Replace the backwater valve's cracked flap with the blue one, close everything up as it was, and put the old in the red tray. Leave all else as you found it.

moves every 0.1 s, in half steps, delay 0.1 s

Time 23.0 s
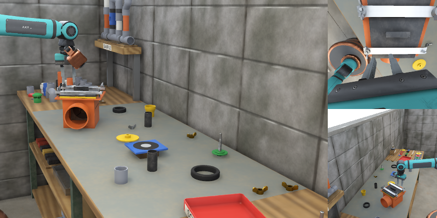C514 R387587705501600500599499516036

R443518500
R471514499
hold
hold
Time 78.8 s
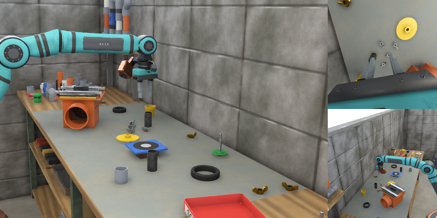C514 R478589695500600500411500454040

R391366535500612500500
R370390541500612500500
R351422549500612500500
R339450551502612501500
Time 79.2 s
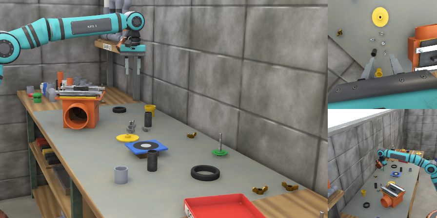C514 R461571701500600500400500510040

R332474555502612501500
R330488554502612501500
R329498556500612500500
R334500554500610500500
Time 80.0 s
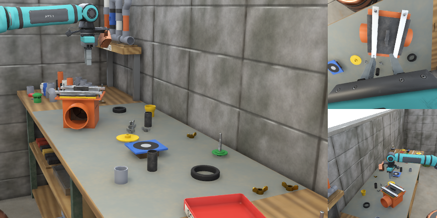C514 R409568719500600500474500597040

R470508507
hold
hold
R497498497500500500500
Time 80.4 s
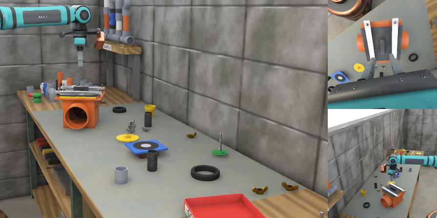C514 R403569720500600500481500598040

hold
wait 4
R498520499500508500500
R498546499500516500500
R498580499500524500500
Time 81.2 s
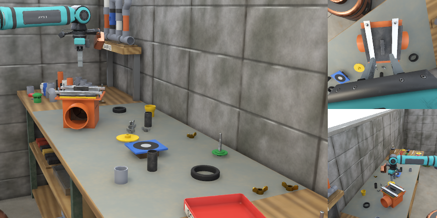C514 R403573721500600500485500599040

R498602499500526500500
R498612499501520498500
R498610499
R497588497
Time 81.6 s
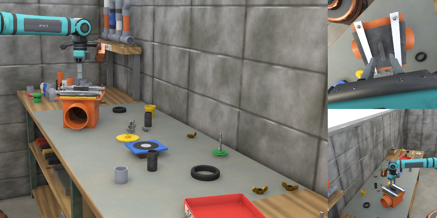C514 R403589721500600500496500600040

R497560497
R497530497
hold
hold
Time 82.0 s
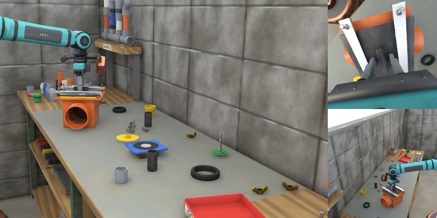C514 R403599721500600500497500600040

R499498497
R499498497500500500460
hold
hold
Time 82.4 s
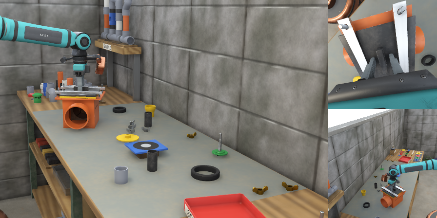C514 R403599721500600500497500600017

hold
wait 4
R498486499
R498474499
R498454499
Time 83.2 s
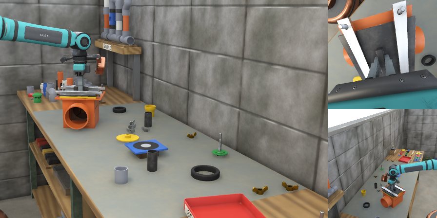C514 R403598721500600500497500600016

R497438495
R499420489
R503414480
R512424458
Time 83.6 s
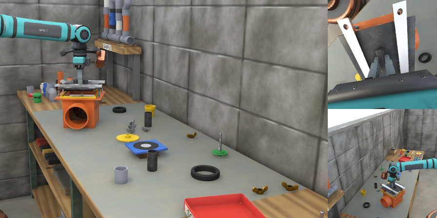C514 R403587720500600500497500600016

R520444429
R529466396
R537482373
R540490357
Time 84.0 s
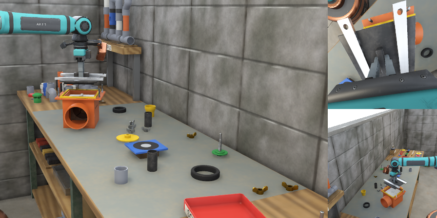C514 R409581702500600500497500600016

R542494350500500500500
R544496346
R543498348
R544514352
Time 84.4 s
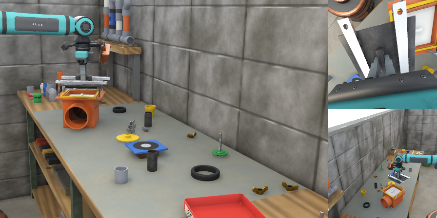C514 R416581680500600501497499600016

R540534364
R533564384
R524594411
R515622442
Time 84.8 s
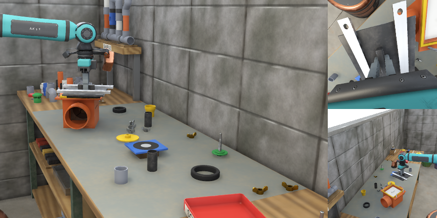C514 R422591660500600500497500600016

R508640469
R503646486
R497644495
R496626499
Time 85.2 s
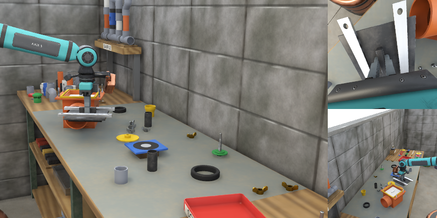C514 R423618656500600500497500600016

R496606499
R498578499
R498554499
R498534499
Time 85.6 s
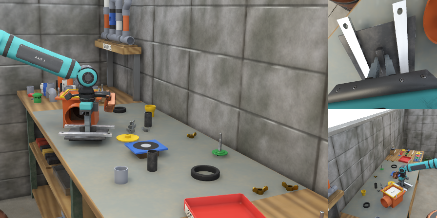C514 R423632656500600500497500600016

R498524499
R498512499
R498506499500500500524
hold
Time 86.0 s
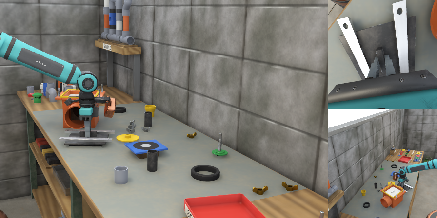C514 R423635656500600500497500600030

hold
hold
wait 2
R498474499
R498444499500504500500
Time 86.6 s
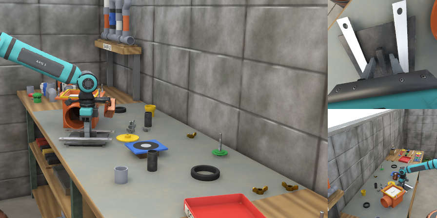C514 R423635656500600500497500600040

R497396503500524500500
R495362509500548500500
R492340523500568500500
R487336540500576500500
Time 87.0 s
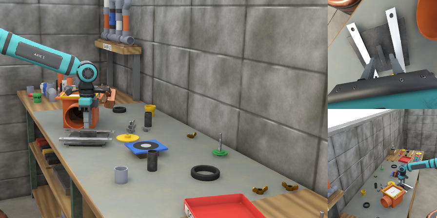C514 R423615657500600500519500598040

R478348566500580500500
R469364593500582500500
R461396622500582500500
R454426643502582501500
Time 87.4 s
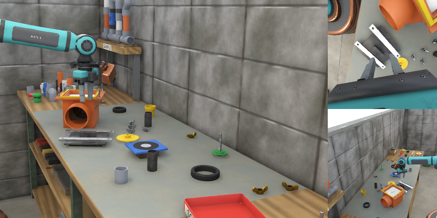C514 R419593669500600500557500582040

R449460656502582501500
R448482662502582501500
R448502666502582501500
R449514662501580503500
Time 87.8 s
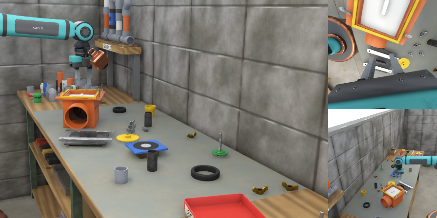C514 R411586694501600500589499546040

R454526643501570503500
R464538614501558503500
R475542574502538501500
R487540538
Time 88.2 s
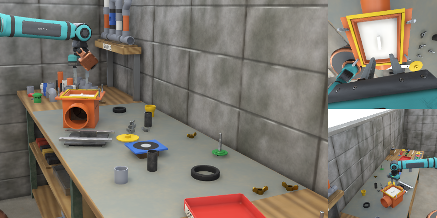C514 R404592719500600500600500506040

R494524513
hold
hold
R498500499
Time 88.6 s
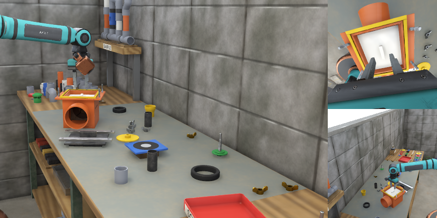C514 R403595721500600500600500503040

hold
hold
hold
hold
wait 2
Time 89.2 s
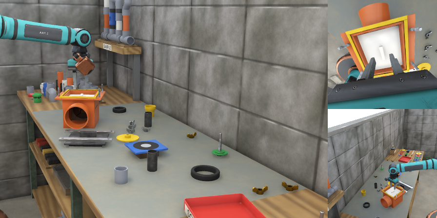C514 R403595721500600500600500503040

R499512497
R499528497
R499544497
R497552497
R497548497
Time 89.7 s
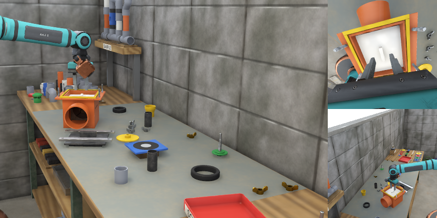C514 R403602721500600500600500503040

R497538497
R499520497
hold
hold
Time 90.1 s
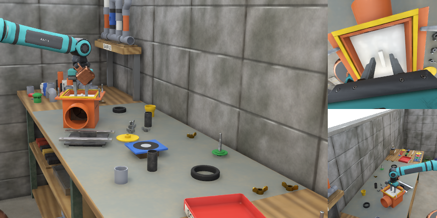C514 R403607721500600500600500503040

R499498497500500500460
hold
hold
hold
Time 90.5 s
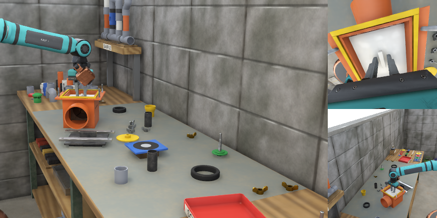C514 R403607721500600500600500503011

hold
hold
R498482499
R498466499
R498442499
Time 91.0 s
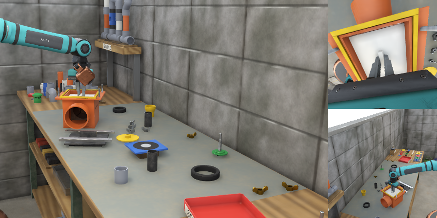C514 R403604721500600500600500503011

R501426498
R509406503
R527396513
R562412536
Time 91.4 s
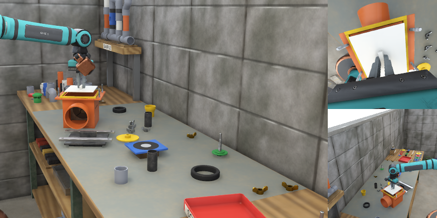C514 R405591722500600500600500503011

R595442555
R622472571
R636490578
R639502581
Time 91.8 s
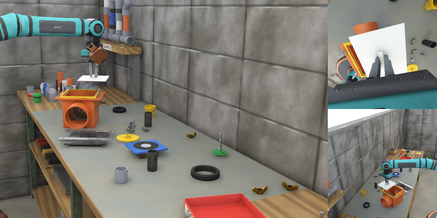C514 R423584732499600500600501503011

R639514581
R633538576
R621566568
R596602553
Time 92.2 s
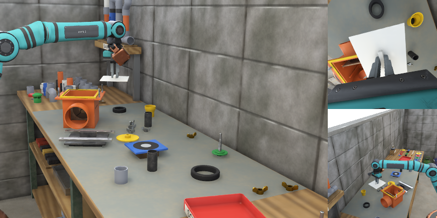C514 R446589746499600500600501503011

R568630538
R537648521
R516656510
R504652501
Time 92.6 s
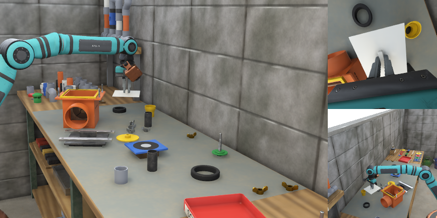C514 R455613752500600500600500503011

R498638499
R497606497
R497574497
R497546497
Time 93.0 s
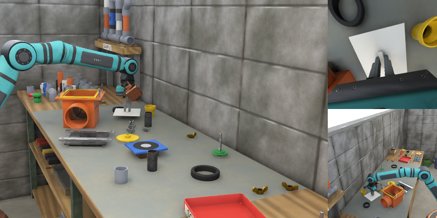C514 R455635751500600500600500503011

R499530497
R498516499
R498506499500500500529
hold
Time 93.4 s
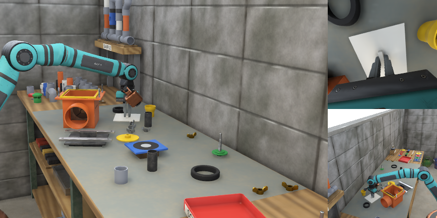C514 R455639752500600500600500503021

hold
hold
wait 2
R499474497
R499446497500496500500
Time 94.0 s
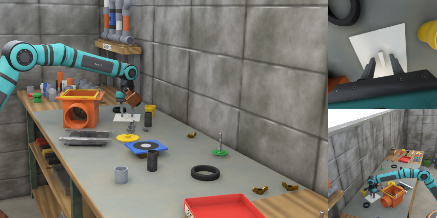C514 R455639752500600500600500503040

R497400497500476500500
R493366496500454500486
R484340490501434498500
R472334482501424498500
